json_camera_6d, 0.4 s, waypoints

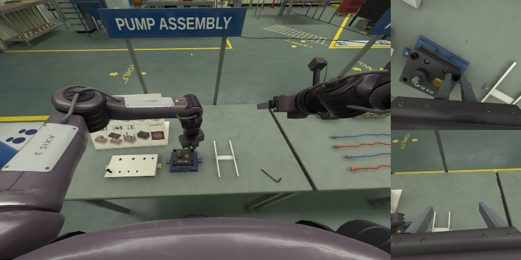R 279 -89 463, -8 -11 99, 99 -9 7, 92. L -17 97 675, 0 62 78, 89 -35 28, 18. Base. Camera 675, 0 -62 -78
{"right": {"position": [0.279, -0.089, 0.463], "rotation": [-0.080, -0.990, -0.118, 0.993, -0.089, 0.073], "gripper": 0.092}, "left": {"position": [-0.017, 0.097, 0.675], "rotation": [-0.448, -0.702, 0.553, 0.894, -0.351, 0.279], "gripper": 0.018}, "base": [0.000, 0.000, 0.000]}

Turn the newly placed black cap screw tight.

{"right": {"position": [0.279, -0.088, 0.463], "rotation": [-0.081, -0.990, -0.117, 0.993, -0.090, 0.072], "gripper": 0.092}, "left": {"position": [-0.018, 0.098, 0.675], "rotation": [-0.977, -0.167, 0.130, 0.212, -0.764, 0.610], "gripper": 0.018}, "base": [-0.001, 0.000, 0.000]}
